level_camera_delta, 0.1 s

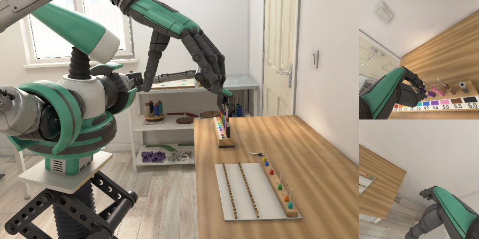R -2 88 507, 0 100 0, 97 0 -23, 96, tips 15 -12 123, 21 106 124, 4 106 125, -13 107 122, -28 104 102. L 193 392 1437, 2 100 4, -95 3 -31, 3, tips 16 -37 124, 24 -55 126, 6 -56 125, -10 -43 56, -22 -42 51. Base. Camera 522, -1 28 96, 100 5 0

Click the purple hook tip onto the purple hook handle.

R501500501 L500502502492499500497t503485495i497510496m499508496r500500500l500500500 B500500500
